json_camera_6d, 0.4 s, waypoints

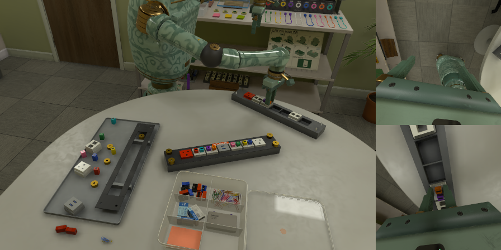R 373 -112 1317, -2 80 60, -70 42 -57, 24. L 371 -528 1575, -1 80 61, -40 55 -73, 110. Base. Camera 763, 1 -80 -61
{"right": {"position": [0.373, -0.112, 1.317], "rotation": [0.711, 0.433, -0.554, -0.703, 0.420, -0.574], "gripper": 0.024}, "left": {"position": [0.371, -0.528, 1.575], "rotation": [0.915, 0.254, -0.314, -0.404, 0.550, -0.731], "gripper": 0.110}, "base": [0.000, 0.000, 0.000]}

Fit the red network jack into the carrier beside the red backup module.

{"right": {"position": [0.371, -0.116, 1.312], "rotation": [0.717, 0.429, -0.549, -0.697, 0.425, -0.578], "gripper": 0.029}, "left": {"position": [0.371, -0.528, 1.575], "rotation": [0.915, 0.252, -0.316, -0.404, 0.551, -0.730], "gripper": 0.110}, "base": [0.000, 0.000, 0.000]}
